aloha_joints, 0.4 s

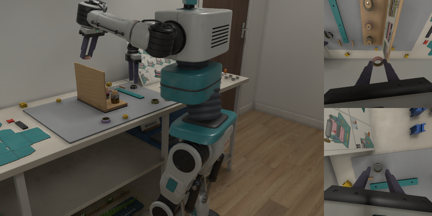R joints 96 36 -119 69 -76 68 147, 567 -287 860, 1 0 -100, -89 46 0, 56. L joints 102 5 -96 62 82 -78 58, 643 5 1051, 42 0 -91, 1 100 1, 41. Torso joints 387. Base. Camera -455 1039 1359, 49 -79 -38, -85 -53 2
[1.782, 0.079, -1.674, 1.081, 1.427, -1.360, 1.013, 0.32, 1.667, 0.624, -2.075, 1.204, -1.322, 1.180, 2.566, 0.43, 0.387, 0.000, 0.000, 0.000]

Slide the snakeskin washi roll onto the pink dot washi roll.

[1.682, -0.034, -1.758, 1.045, 1.352, -1.278, 1.188, 0.29, 1.670, 0.625, -2.076, 1.210, -1.325, 1.179, 2.570, 0.43, 0.386, 0.000, 0.000, 0.000]
